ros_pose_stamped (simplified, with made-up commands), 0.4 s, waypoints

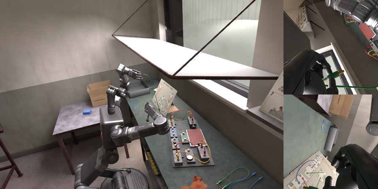R 455 136 164, 75 47 -47, -53 85 0, 14, tips 17 26 107, 17 67 107, 7 43 74, -10 40 67, -21 39 59. L 404 165 482, 90 1 -43, -1 100 0, 1, tips 19 -35 106, 19 -56 108, 6 -45 63, -10 -44 55, -22 -42 50. Base. Camera 23 -1288 1025, 21 88 -42, 95 -29 -13
right_pose: {position: {x: 0.4549, y: 0.1356, z: 0.1644}, orientation: {x: -0.238, y: 0.823, z: 0.143, w: 0.495}}
right_gripper: {position: 0.0139}
right_thumb: {thumb_x: 0.0170, thumb_y: 0.0264, thumb_z: 0.1068}
right_index: {index_x: 0.0172, index_y: 0.0673, index_z: 0.1074}
right_middle: {middle_x: 0.0066, middle_y: 0.0433, middle_z: 0.0741}
right_ring: {ring_x: -0.0096, ring_y: 0.0404, ring_z: 0.0666}
right_little: {little_x: -0.0208, little_y: 0.0392, little_z: 0.0593}
left_pose: {position: {x: 0.4037, y: 0.1645, z: 0.4817}, orientation: {x: -0.005, y: 0.844, z: 0.003, w: 0.536}}
left_gripper: {position: 0.0012}
left_thumb: {thumb_x: 0.0189, thumb_y: -0.0346, thumb_z: 0.1057}
left_index: {index_x: 0.0195, index_y: -0.0562, index_z: 0.1076}
left_middle: {middle_x: 0.0065, middle_y: -0.0455, middle_z: 0.0629}
left_ring: {ring_x: -0.0100, ring_y: -0.0438, ring_z: 0.0550}
left_little: {little_x: -0.0223, little_y: -0.0424, little_z: 0.0501}
base: {forward: 0.0000, left: 0.0000, turn_left: 0.000}

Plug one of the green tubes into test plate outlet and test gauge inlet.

right_pose: {position: {x: 0.4548, y: 0.1358, z: 0.1645}, orientation: {x: -0.238, y: 0.823, z: 0.143, w: 0.495}}
right_thumb: {thumb_x: 0.0170, thumb_y: 0.0265, thumb_z: 0.1067}
right_index: {index_x: 0.0172, index_y: 0.0679, index_z: 0.1072}
right_middle: {middle_x: 0.0066, middle_y: 0.0435, middle_z: 0.0735}
right_ring: {ring_x: -0.0097, ring_y: 0.0404, ring_z: 0.0667}
right_little: {little_x: -0.0209, little_y: 0.0389, little_z: 0.0597}
left_pose: {position: {x: 0.4036, y: 0.1646, z: 0.4817}, orientation: {x: -0.004, y: 0.844, z: 0.003, w: 0.536}}
left_gripper: {position: 0.0003}
left_thumb: {thumb_x: 0.0198, thumb_y: -0.0440, thumb_z: 0.1007}
left_index: {index_x: 0.0206, index_y: -0.0470, index_z: 0.1024}
left_middle: {middle_x: 0.0065, middle_y: -0.0455, middle_z: 0.0630}
left_ring: {ring_x: -0.0102, ring_y: -0.0433, ring_z: 0.0555}
left_little: {little_x: -0.0219, little_y: -0.0424, little_z: 0.0501}
base: {forward: -0.0001, left: 0.0000, turn_left: 0.000}
